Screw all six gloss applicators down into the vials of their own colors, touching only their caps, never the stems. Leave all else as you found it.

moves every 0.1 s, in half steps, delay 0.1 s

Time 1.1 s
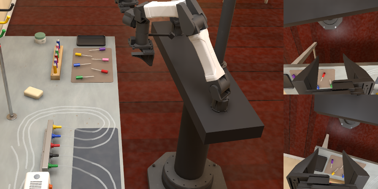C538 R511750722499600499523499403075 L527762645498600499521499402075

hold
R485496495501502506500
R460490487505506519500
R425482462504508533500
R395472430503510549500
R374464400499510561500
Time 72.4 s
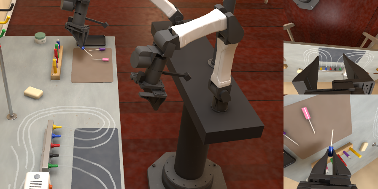C538 R446763673473590467466459415014 L527741544474596492534501406075

R350412554526458618500
R358406556531464619500
R371404560537470620500
R385402563542476619500
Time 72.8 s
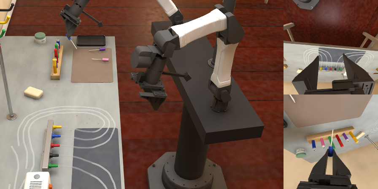C538 R430755681440573467502461408014 L527741544474596492534501406075

R403408564543482611500
R422420563541488601500
R440448550533494577500
R455474537
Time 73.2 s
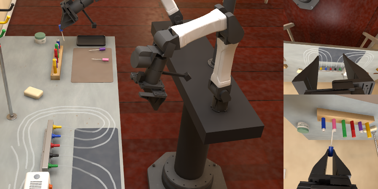C538 R421749690416547472523484404014 L527741544474596492535501406075

R466486520514500535500
R474492510506500521500
R481496503504500511500
hold
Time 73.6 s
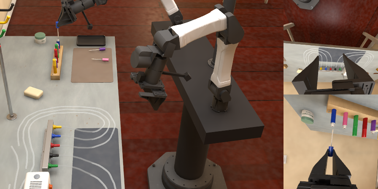C538 R417748694410535474526494404014 L527741544474596492534501406075

hold
hold
R497502504500502502500
R499506504498504502500
R499508504
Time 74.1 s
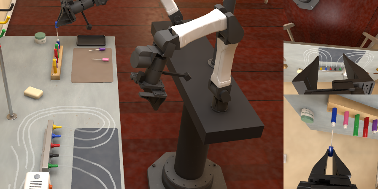C538 R416748693410535474526495404014 L527741544474596492534501406075

R498512502
R496514501498504502500
R496518501
R497518504
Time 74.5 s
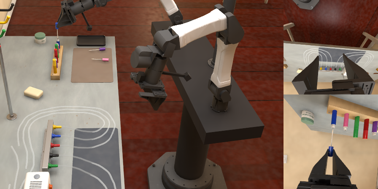C538 R416750694410535474525494403014 L527741544474596492534501406075

R497516504
hold
R496504501498502502500
hold
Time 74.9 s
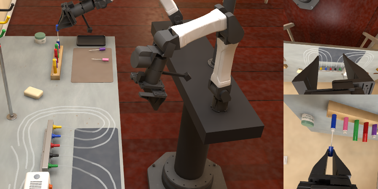C538 R417752694410535475525494403014 L527741544474596492534501406075

hold
R496502501
R494506501499500504500
R494518501
R494528499499498506500
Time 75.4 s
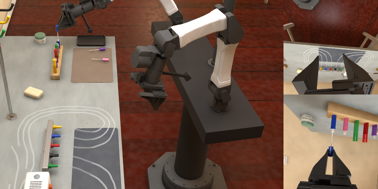C538 R416753694410535475525494403014 L527741544474596492534501406075

R496540497
R496546497
R497544495501498504500
R497538495
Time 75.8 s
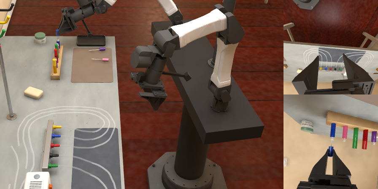C538 R417760694410535475525494403014 L527741544474596492534501406075

R497530495501498504500
R496522497502498502500
hold
R500512500
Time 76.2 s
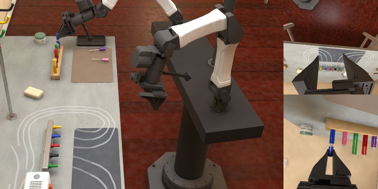C538 R416764693410534474525494403014 L527741544474596492534501406075

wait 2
R495512495501498496510
R489516492501498494506
R483514491499500494500
R482512487499502494500
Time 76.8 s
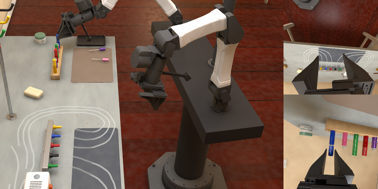C538 R415765693410534474526494404024 L527741544474596492534501406075

R492506478498502498500
R501496470498502502500
R517496475498500502500
R526500480496494501500
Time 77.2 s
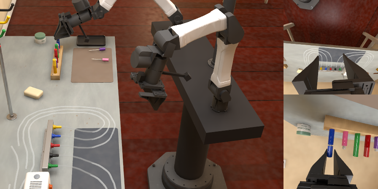C538 R413765691410534475525494403021 L527741544474596492534501406075

R524510500497488495500
R515522521499486492500
R503524539500486490500
R491522551501492492500
